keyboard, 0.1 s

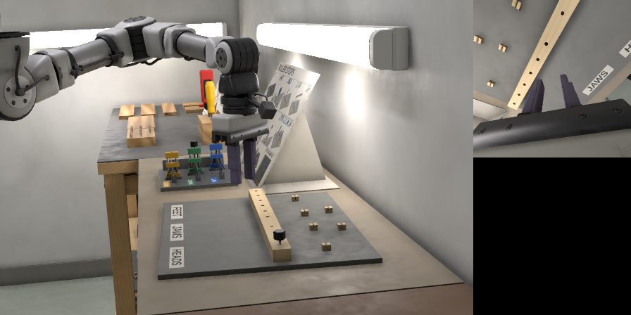R -2 300 1247, 0 100 0, -66 0 -75, 30. Base. Camera 404, -1 21 98, 100 5 0

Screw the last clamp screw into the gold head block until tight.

> d6 f1 s21 q5
